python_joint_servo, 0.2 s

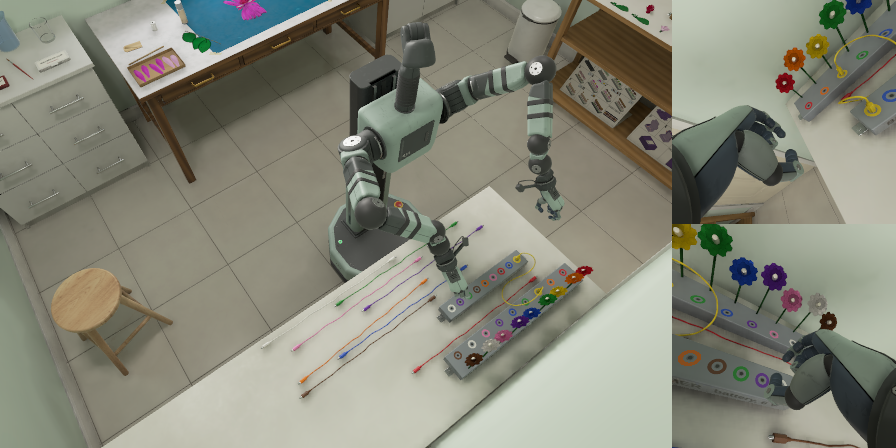R joints 113 31 49 106 41 30 2, 580 -146 107, 17 26 -95, 94 -32 9, 12, tips 15 22 90, 14 57 91, 5 37 63, -9 33 55. L joints 139 31 24 111 32 12 -15, 556 242 170, 6 -2 -100, -99 -10 -5, 12, tips 14 -22 90, 14 -57 91, 5 -36 62, -8 -34 56. Torso joints 683. Base. Camera 851 -800 1570, -43 27 -86, 58 82 -3
right.servo_j([1.979, 0.540, 0.852, 1.844, 0.715, 0.530, 0.031])
right.gripper.move(0.012)
right.move_thumb(0.015, 0.022, 0.090)
right.move_index(0.014, 0.057, 0.091)
right.move_middle(0.005, 0.037, 0.063)
right.move_ring(-0.009, 0.033, 0.055)
left.servo_j([2.429, 0.544, 0.427, 1.941, 0.554, 0.207, -0.263])
left.gripper.move(0.012)
left.move_thumb(0.014, -0.022, 0.090)
left.move_index(0.014, -0.057, 0.091)
left.move_middle(0.005, -0.036, 0.062)
left.move_ring(-0.008, -0.034, 0.056)
torso.move(0.683)
base.move(0.000, 0.000, 0.000)

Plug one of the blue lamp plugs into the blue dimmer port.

right.servo_j([1.999, 0.570, 0.803, 1.796, 0.740, 0.484, -0.124])
right.move_index(0.014, 0.056, 0.091)
right.move_ring(-0.009, 0.034, 0.055)
left.servo_j([2.402, 0.413, 0.458, 1.943, 0.643, 0.222, -0.187])
left.move_ring(-0.008, -0.034, 0.055)
torso.move(0.682)
